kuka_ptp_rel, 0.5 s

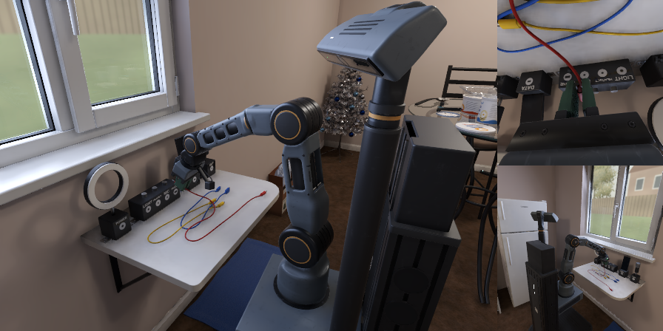R joints 13 3 114 1 35 -8, 508 -103 108, 46 -10 -88, 11 99 -5, 11. Torso joints 249. Base. Camera -34 656 578, 34 -85 -40, -93 -37 1

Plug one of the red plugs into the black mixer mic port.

PTP_REL {A1 0.15, A2 8.09, A3 -6.14, A4 0.74, A5 9.54, A6 -0.48}
GRIP(0.4)
